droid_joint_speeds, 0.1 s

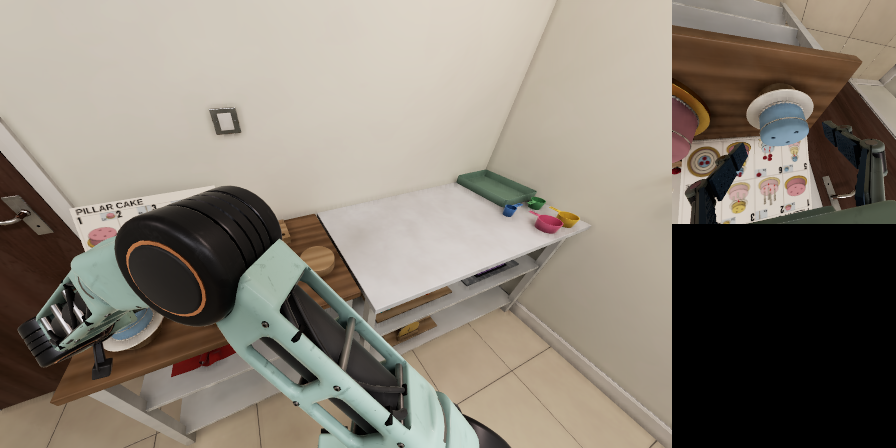R joints -62 42 19 89 -78 30 90, 310 671 125, 48 50 -72, -72 70 0, 122. Torso joints 279. Base. Camera 7 135 650, 80 0 -60, 0 -100 0

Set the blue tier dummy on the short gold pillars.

[0.00, 0.09, -0.02, -0.08, -0.02, -0.02, -0.01, 0.12, -0.001, 0.000, 0.000, 0.00]
